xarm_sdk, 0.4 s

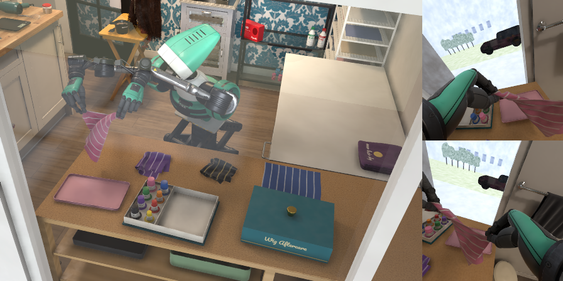R 714 -74 1081, 9 50 -86, 90 32 28, 0, tips 15 42 125, 25 48 125, 4 47 126, -10 43 56, -22 42 51. L 660 90 1106, 47 -9 -88, -73 -61 -32, 0, tips 15 -39 125, 24 -48 125, 5 -49 126, -10 -43 56, -22 -42 51. Base. Camera 1556 1143 1993, -67 -46 -59, -61 79 7
right.set_servo_cartesian([714.0, -74.4, 1081.2, 161.8, -24.6, 117.6])
right.set_gripper_position(0)
right.move_thumb(14.9, 42.4, 124.7)
right.move_index(24.7, 48.4, 125.1)
right.move_middle(4.5, 46.6, 125.7)
right.move_ring(-10.5, 43.0, 55.8)
right.move_little(-21.8, 41.7, 50.7)
left.set_servo_cartesian([660.3, 90.1, 1106.5, -159.7, -20.4, -57.4])
left.set_gripper_position(0)
left.move_thumb(15.0, -39.4, 125.0)
left.move_index(23.8, -48.3, 125.0)
left.move_middle(4.9, -48.8, 125.9)
left.move_ring(-10.1, -43.0, 55.9)
left.move_little(-22.1, -42.1, 50.7)
base.move(0.0, 0.0, 0.0)

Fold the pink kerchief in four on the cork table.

right.set_servo_cartesian([727.4, -82.8, 1089.9, 162.8, -19.1, 122.8])
right.move_thumb(16.4, 58.5, 118.6)
right.move_index(21.8, 41.1, 122.4)
right.move_middle(4.9, 39.2, 121.7)
right.move_ring(-10.7, 43.3, 55.6)
right.move_little(-21.4, 41.6, 50.7)
left.set_servo_cartesian([657.1, 91.2, 1098.7, -161.2, -20.8, -59.5])
left.move_thumb(16.1, -56.9, 118.6)
left.move_index(21.7, -40.3, 121.6)
left.move_middle(4.9, -40.3, 121.1)
left.move_ring(-10.2, -43.3, 55.8)
left.move_little(-21.4, -41.4, 51.2)
base.move(-0.2, 0.1, 0.0)
